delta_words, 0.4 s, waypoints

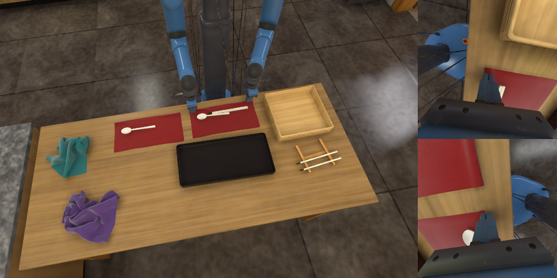R -113 1107 723, 0 100 -1, -18 1 98, 2. L 199 1099 783, 0 100 -2, 18 -2 -98, 0. Base. Camera 1121, -2 90 44, 100 2 0

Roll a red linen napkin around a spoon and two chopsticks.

R down 1 tipaway 0 open 3 L up 1 away 4 tipnear 3 tipright 1 open 30 B500500500
